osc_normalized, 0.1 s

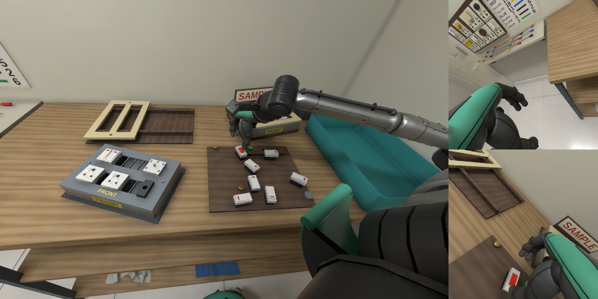R 433 -356 87, 1 2 -100, 97 -23 0, 52, tips 15 13 124, 23 80 125, 6 81 126, -10 40 66, -22 39 60. L 422 520 194, 0 0 -100, -100 0 0, 55, tips 15 -12 124, 24 -81 126, 6 -82 125, -10 -40 66, -21 -39 60. Base. Head -35 37. Camera 132 -50 435, 56 -46 -68, -57 -82 8

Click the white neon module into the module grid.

[0.001, -0.011, -0.042, 0.000, 0.000, 0.000, -0.08, 0.000, 0.000, 0.000, 0.000, 0.000, 0.000, 0.000, 0.000, 0.000, 0.000, 0.000, 0.000, 0.000, 0.000, 0.000, 0.000, 0.000, 0.000, 0.000, 0.000, 0.000, -0.15, 0.000, 0.000, 0.000, 0.000, 0.000, 0.000, 0.000, 0.000, 0.000, 0.000, 0.000, 0.000, 0.000, 0.000, 0.000, 0.000, 0.000, 0.000, 0.000, 0.000]
